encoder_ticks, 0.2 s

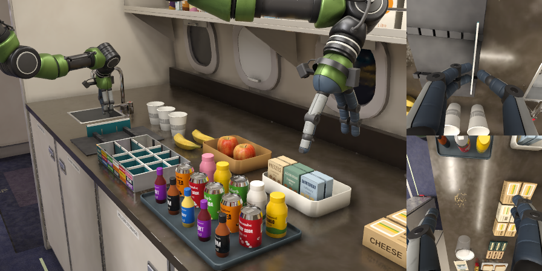R joints 46 72 12 -30 -112 -51, 500 -733 305, 0 0 -100, 100 0 0, 126, tips 0 -75 146, 12 74 147, -12 74 147. L joints 9 26 66 -38 -80 -105, 628 377 107, 0 0 -100, 15 99 0, 9, tips 0 14 145, 12 -12 147, -12 -13 146. Torso joints 836. Base. Camera -192 -1174 579, 62 72 -32, 76 -65 -1
2575,2872,2186,1708,777,1470,126,0,-75,146,12,74,147,-12,74,147,2153,2341,2803,1611,1139,850,9,0,14,145,12,-12,147,-12,-13,146,836,0,0,2048

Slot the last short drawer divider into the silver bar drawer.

2575,2872,2186,1708,777,1470,126,0,-75,146,12,74,147,-12,74,147,2149,2369,2693,1598,1200,906,9,0,14,145,12,-12,147,-12,-12,146,836,0,0,2048
